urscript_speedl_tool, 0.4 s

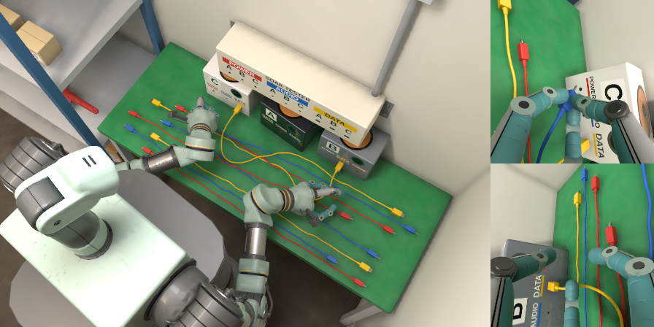R 205 1295 423, 87 45 20, -45 89 -3, 45, tips 0 -30 147, 26 15 146, -26 15 146. L -175 1281 716, -5 53 85, -5 -85 53, 5, tips 0 6 145, 14 -5 147, -10 -4 147. Base. Camera 1372, -3 93 38, 100 3 0

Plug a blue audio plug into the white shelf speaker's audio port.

speedl(in_tool([0.038, 0.009, 0.017, -0.14, 0.64, 0.30]), a=5) # right
rq_move(175) # right
set_thumb([0.000, 0.000, 0.000]) # right
set_index([0.000, 0.000, 0.000]) # right
set_middle([0.000, 0.000, 0.000]) # right
speedl(in_tool([-0.027, 0.006, -0.025, -0.02, -0.59, 0.37]), a=5) # left
rq_move(255) # left
set_thumb([0.000, 0.000, 0.000]) # left
set_index([0.000, 0.000, 0.000]) # left
set_middle([0.000, 0.000, 0.000]) # left
set_base([0.000, 0.000, 0.000])
